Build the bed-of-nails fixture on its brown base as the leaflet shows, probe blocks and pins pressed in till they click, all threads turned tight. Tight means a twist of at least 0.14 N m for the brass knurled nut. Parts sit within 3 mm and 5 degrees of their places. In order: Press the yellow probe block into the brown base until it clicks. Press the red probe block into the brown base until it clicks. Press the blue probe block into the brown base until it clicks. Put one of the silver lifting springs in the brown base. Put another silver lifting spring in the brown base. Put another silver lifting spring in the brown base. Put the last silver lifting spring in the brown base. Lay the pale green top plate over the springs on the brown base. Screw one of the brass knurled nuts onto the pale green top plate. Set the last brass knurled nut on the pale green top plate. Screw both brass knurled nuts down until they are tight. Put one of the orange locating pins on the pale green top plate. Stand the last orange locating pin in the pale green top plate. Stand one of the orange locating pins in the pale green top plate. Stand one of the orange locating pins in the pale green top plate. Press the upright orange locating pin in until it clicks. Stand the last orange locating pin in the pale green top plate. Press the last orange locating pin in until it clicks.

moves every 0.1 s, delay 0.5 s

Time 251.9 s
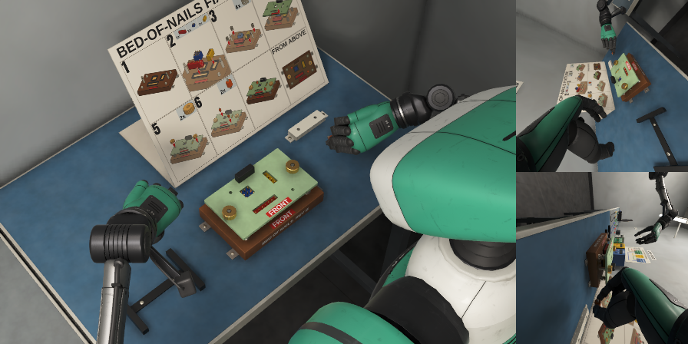C552 R531771483440566545431486429002t516533624i516556626m506544564r490541557l478541551e644749436 L454742414467590529445507417046t515483624i524422626m506422626r490460566l478461560e458713299

R485486491485512501500 L500505500
R485486491485513500500 L500501500
R485486491485513500500
R485486491485512501500e476515497
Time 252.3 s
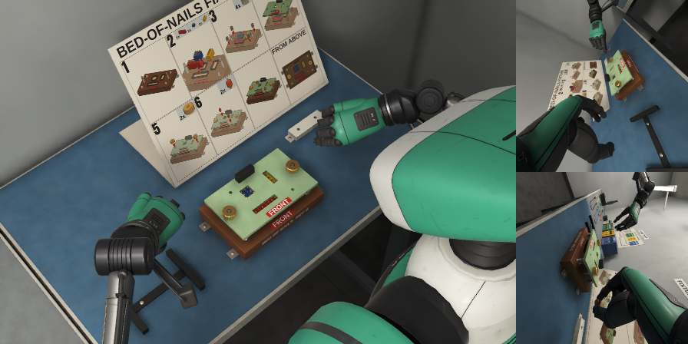C552 R524765479447575540420472447003t516533624i516556626m506545563r490542556l478542551e641750439 L454749414467590529445507417046t515483624i524422626m506422626r490460566l478461560e459715298

R485487491485512501500
R485488492486512501500
R485489492486512501500
R485492492485512500500
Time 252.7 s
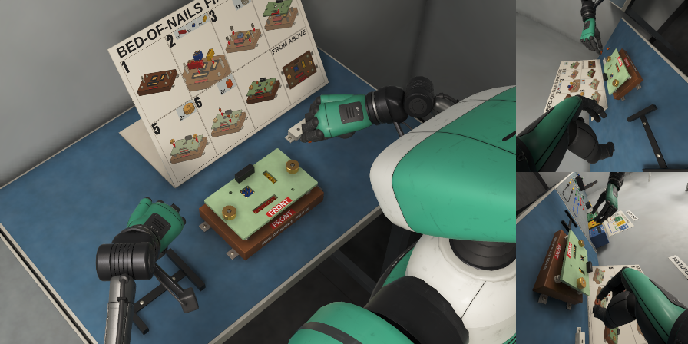C552 R518760475454583532412463470003t516533624i516556626m506545563r490543556l478542551e634755440 L454751414467590529445507417046t515483624i524422626m506422626r490460566l478461560e459715298

R485495491485512500500
R485498492486512500500
R485500492486512501500
R485502492486512501500
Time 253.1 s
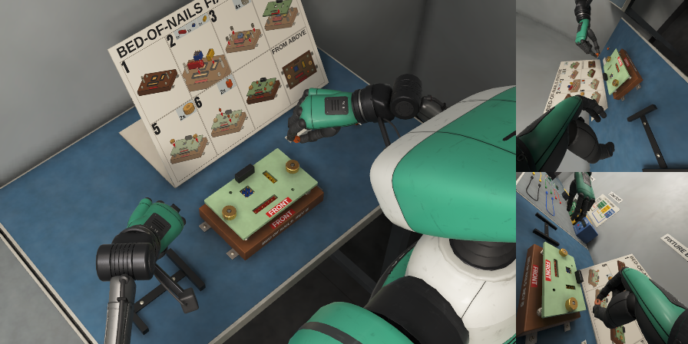C552 R511755471457588522410457494003t516533624i516556626m506545563r490543556l478542551e623761438 L454751414467590529445507417046t515483624i524422626m506422626r490460566l478461560e459715298

R486503491485512500500
R486504491485512500500
R486504492486512500500
R486504492486512500500e484503494
